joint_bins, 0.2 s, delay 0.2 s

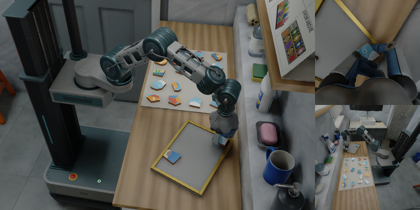R joints 21 5 43 73 -13 64 7, 664 -225 61, 4 9 -99, 94 -35 1, 0, tips 0 22 127, 32 0 159, 0 -18 95, -31 0 159. Torso joints 513. Base. Camera 536 -1071 1047, -11 70 -71, 99 17 2

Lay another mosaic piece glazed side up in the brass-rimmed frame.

128 128 129 128 128 127 128 0 128 128 128 128 128 128 128 128 128 128 128 128 128 128 128 128
